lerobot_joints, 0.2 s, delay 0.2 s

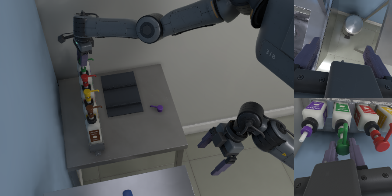R joints 48 32 61 31 57 -64 69, 418 -740 1049, 15 -2 -99, 14 99 0, 28. L joints 12 19 -57 131 -1 -99 45, 350 -3 1184, 47 -15 -87, -30 -96 0, 94. Torso joints 688. Base. Camera 864 371 2243, -36 -51 -78, -81 58 0
{"right_j1.pos": 48.2, "right_j2.pos": 32.0, "right_j3.pos": 61.1, "right_j4.pos": 30.8, "right_j5.pos": 57.2, "right_j6.pos": -63.9, "right_j7.pos": 69.3, "right_grip.pos": 29, "left_j1.pos": 11.7, "left_j2.pos": 18.8, "left_j3.pos": -57.3, "left_j4.pos": 131.3, "left_j5.pos": -1.3, "left_j6.pos": -99.4, "left_j7.pos": 45.1, "left_grip.pos": 100, "t1.pos": 688.3, "forward.pos": 0.0, "left.pos": 0.0, "turn_left.pos": 0.0}

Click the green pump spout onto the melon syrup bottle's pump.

{"right_j1.pos": 48.0, "right_j2.pos": 32.4, "right_j3.pos": 62.3, "right_j4.pos": 28.8, "right_j5.pos": 54.4, "right_j6.pos": -62.3, "right_j7.pos": 71.4, "right_grip.pos": 2, "left_j1.pos": 11.7, "left_j2.pos": 18.8, "left_j3.pos": -57.3, "left_j4.pos": 131.3, "left_j5.pos": -1.3, "left_j6.pos": -99.4, "left_j7.pos": 45.1, "left_grip.pos": 100, "t1.pos": 688.3, "forward.pos": 0.1, "left.pos": 0.2, "turn_left.pos": 0.0}
